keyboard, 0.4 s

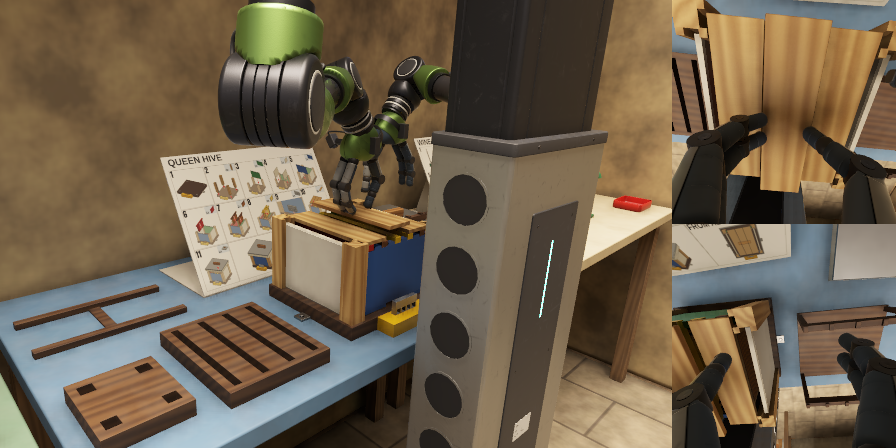R 121 241 1117, 0 100 -2, 73 1 68, 118, tips 0 -68 146, 12 67 147, -12 67 147. L 51 251 960, -1 100 -1, 73 2 69, 38, tips 0 29 145, 12 -26 146, -12 -26 146. Base. Camera 455, 1 29 96, 100 -3 0

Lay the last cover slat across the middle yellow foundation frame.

R> x1 L> a1 f3 w1 x15
